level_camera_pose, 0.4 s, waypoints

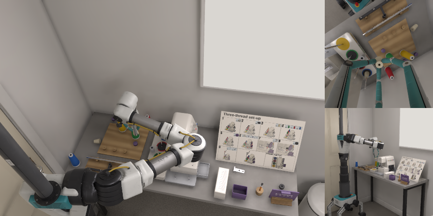R -266 1310 934, -5 99 13, -27 -14 95, 18, tips 0 -15 198, 14 7 199, -14 8 199. Base. Camera 2281, -7 77 64, 100 9 0
R433827484495599513473486595018t500500500i500500500m500500500 B500500500

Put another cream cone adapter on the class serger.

R459826466496599512473488595003t500511497i482489493m517493494
